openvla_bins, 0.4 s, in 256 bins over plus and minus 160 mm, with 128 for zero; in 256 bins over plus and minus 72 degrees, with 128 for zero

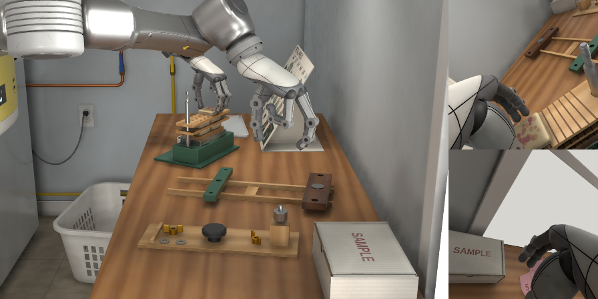R 99 -23 1171, 0 95 30, 86 15 -48, 66, tips 12 10 134, 26 92 136, 7 92 135, -11 44 71. L -43 -130 2007, 0 95 30, -86 -15 48, 50, tips 13 -18 134, 26 -84 135, 7 -84 135, -11 -46 60. Base. Camera 639, 0 -95 -31

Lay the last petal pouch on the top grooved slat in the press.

128 128 128 128 128 128 163 128 128 128 128 128 128 128 128 128 128 128 128 134 82 125 128 126 127 141 128 129 128 128 127 128 128 127 128 128 128 133 128 128 128
